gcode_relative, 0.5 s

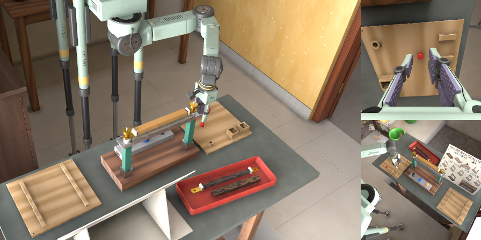R 583 166 68, 0 0 -100, -100 4 0, 30. Base. Camera 1525 -690 1166, -58 46 -67, 55 83 10

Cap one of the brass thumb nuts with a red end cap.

G91 G1 X1.2 Y10.9 Z-14.3 A-0.2 B0.1 C3.4 S30.3
